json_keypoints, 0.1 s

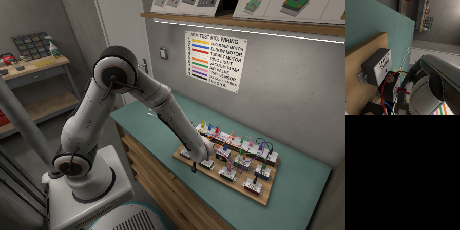R 590 20 69, 77 34 -54, -40 92 1, 1, tips 24 51 155, 25 82 157, 9 64 89, -14 62 79, -32 59 72. Base. Camera 162 -526 731, 39 70 -60, 85 -53 -7
{"arm": {"points": [497.6, -20.9, 133.3, 594.2, 10.7, 68.7, 585.7, 29.9, 68.9], "thumb": [24.4, 50.6, 154.7], "index": [25.5, 81.8, 157.2], "middle": [9.3, 63.9, 89.0], "ring": [-14.4, 61.8, 79.1], "little": [-31.6, 59.4, 71.7]}, "base": [0.0, 0.0, 0.000]}

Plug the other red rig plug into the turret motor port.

{"arm": {"points": [497.6, -20.5, 127.4, 593.8, 11.8, 62.6, 585.7, 30.1, 62.7], "thumb": [27.5, 72.6, 143.7], "index": [30.4, 60.6, 144.4], "middle": [9.4, 63.8, 89.1], "ring": [-14.5, 62.0, 79.0], "little": [-31.0, 59.3, 71.9]}, "base": [0.1, -0.1, 0.000]}
